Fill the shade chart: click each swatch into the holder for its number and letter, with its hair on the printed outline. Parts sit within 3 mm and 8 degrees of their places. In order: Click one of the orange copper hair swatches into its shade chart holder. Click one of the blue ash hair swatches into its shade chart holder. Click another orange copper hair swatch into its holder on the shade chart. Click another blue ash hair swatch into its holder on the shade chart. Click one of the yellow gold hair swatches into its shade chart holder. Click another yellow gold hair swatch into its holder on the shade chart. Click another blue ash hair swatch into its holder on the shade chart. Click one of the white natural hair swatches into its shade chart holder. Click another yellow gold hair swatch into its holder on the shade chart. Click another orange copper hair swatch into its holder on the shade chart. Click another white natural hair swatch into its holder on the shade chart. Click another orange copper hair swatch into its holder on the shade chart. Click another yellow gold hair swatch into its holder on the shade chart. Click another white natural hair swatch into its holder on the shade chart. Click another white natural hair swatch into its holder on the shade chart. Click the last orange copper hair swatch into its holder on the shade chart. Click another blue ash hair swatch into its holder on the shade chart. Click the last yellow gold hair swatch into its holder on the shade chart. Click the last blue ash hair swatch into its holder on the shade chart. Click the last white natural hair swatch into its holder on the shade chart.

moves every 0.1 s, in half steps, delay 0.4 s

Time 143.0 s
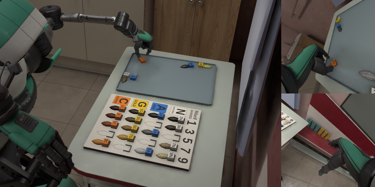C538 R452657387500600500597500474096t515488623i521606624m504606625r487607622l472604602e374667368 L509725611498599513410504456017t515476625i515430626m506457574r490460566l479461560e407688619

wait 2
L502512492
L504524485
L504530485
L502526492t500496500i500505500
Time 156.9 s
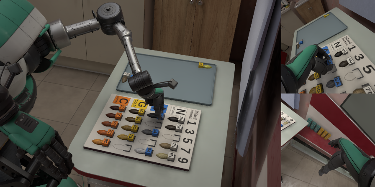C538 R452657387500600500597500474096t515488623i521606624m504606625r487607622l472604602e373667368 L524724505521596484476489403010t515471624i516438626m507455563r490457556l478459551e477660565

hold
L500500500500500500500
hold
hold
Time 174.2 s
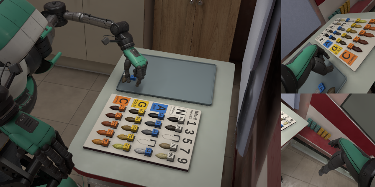C538 R452657387500600500597500474096t515488623i521606624m504606625r487607622l472604602e374667368 L499722554494598482419506558016t515475624i515431626m506457574r490460566l479461559e413684620

L502508538504484499500
L501506519502492501500
hold
hold
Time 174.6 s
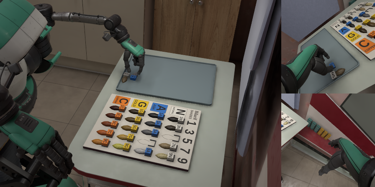C538 R452657387500600500597500474096t515488623i521606624m504606625r487607622l472604602e374667368 L499724575500599485406505532016t515475624i515431626m506457574r490460566l479461559e399686619

L500500500
hold
hold
hold
L486500484505502512500
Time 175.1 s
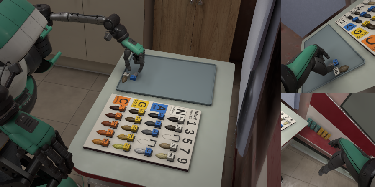C538 R452657387500600500597500474096t515488623i521606624m504606625r487607622l472604602e374667368 L500726579501599487404504527016t515475624i515431626m506457574r490460566l479461559e396687618

L472504467508504525500
L468508464507504527500
L474510472506502522500
L484512483
L493514494
L499512504
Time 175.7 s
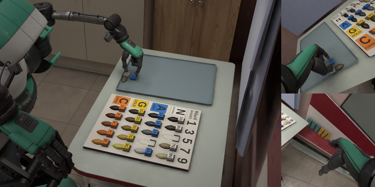C538 R452657387500600500597500474096t515488623i521606624m504606625r487607622l472604602e374667368 L496726575490599490404493529016t515475624i515431626m506457574r490460566l479461559e399685619

L504506509
L505502514
L505500518
L504500522
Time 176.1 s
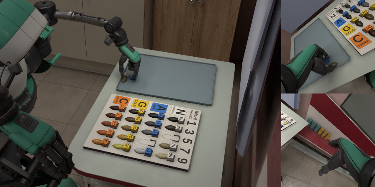C538 R452657387500600500597500474096t515488623i521606624m504606625r487607622l472604602e374667368 L492729572482598493405485529016t515475624i515431626m506457574r490460566l479461559e402683620

L506500524i500499500
L506500524e498506499
L506500522e502510499
L504500516e502506499
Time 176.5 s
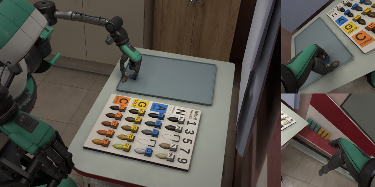C538 R452657387500600500597500474096t515488623i521606624m504606625r487607622l472604602e374667368 L494730575483598492405486529016t515475624i515432626m506457574r490460566l479461559e402683620

L504500509
L501496504i499500499
L500492500
L502486501499500498500
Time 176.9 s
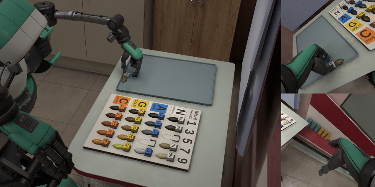C538 R452657387500600500597500474096t515488623i521606624m504606625r487607622l472604602e374667368 L495730580483598492405485529017t515475624i515431626m506456574r490460566l479461559e401684619

L509482506498500493500
L519484520496498484500i500500501
L527490530494496476500
L526494528494496478500
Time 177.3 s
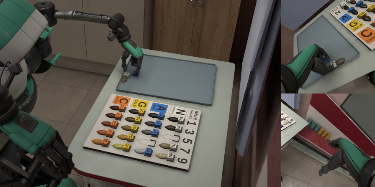C538 R452657387500600500597500474096t515488623i521606624m504606625r487607622l472604602e374667368 L495729581483598492405486529016t515475624i515431625m506456574r490460566l479461559e401684619

L518496517496498484500
L508498508498500491500
L501500502
hold
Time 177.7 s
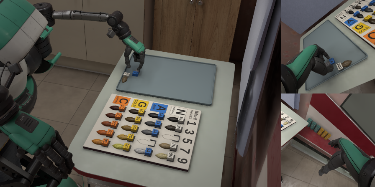C538 R452657387500600500597500474096t515488623i521606624m504606625r487607622l472604602e374667368 L500726585495599489404499527017t515475624i515431626m506456574r490460566l479461559e399685619

L501500498
hold
hold
hold
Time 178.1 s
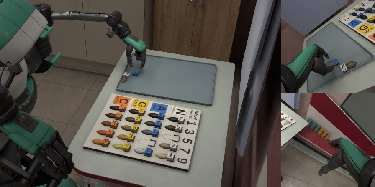C538 R452657387500600500597500474096t515488623i521606624m504606625r487607622l472604602e374667368 L502726586501599487404504527017t515475624i515431626m506456574r490460566l479461559e397686619

L498500499502500499500
L499498498507500498500
L499498496513500497500
L499498496516500496500
L499498496514500495500
hold
L501500498502500499500
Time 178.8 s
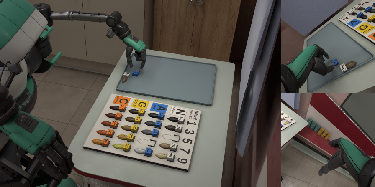C538 R452657387500600500597500474096t515488623i521606624m504606625r487607622l472604602e374667368 L502726586502599489404505527017t515475624i515431626m506456574r490460566l479461559e397686619

L500500500
hold
hold
hold
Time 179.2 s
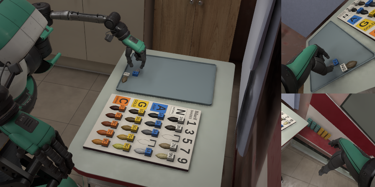C538 R452657387500600500597500474096t515488623i521606624m504606625r487607622l472604602e374667368 L502726586504600498404504528017t515475624i515431626m506456574r490460566l479461559e397685619

L497512489
L493524479e498504499
L493528481e501508498
L496524491500500500500t500497500i500504500
L499518498t500495500i500506500
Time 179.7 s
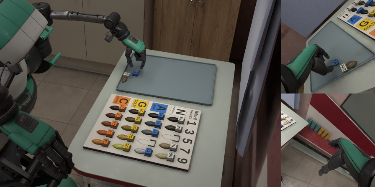C538 R452657387500600500597500474096t515488623i521606624m504606625r487607622l472604602e374667368 L502726586505600499404505527017t515475624i515431626m506456574r490460566l479461559e397685619

L498510499i501507500
Lt500496500i501507500
Lt500496499i501507498
Lt501487496i502515495m500500497r500500498l500500498
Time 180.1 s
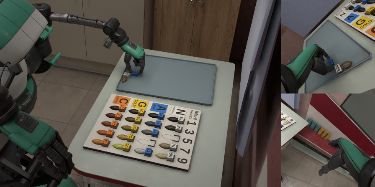C538 R452657387500600500597500474096t515488623i521606624m504606625r487607622l472604602e374667368 L501731582504600499404504527014t515474624i515433626m506456574r490460566l479461559e396686619

L500498500t502479493i503522491r500500497
L500490500t502477492m500500497l501500497
L501478498t502476492i504522491m500500497r500500497
L502464492500496500500m500500497r500500497l501499498
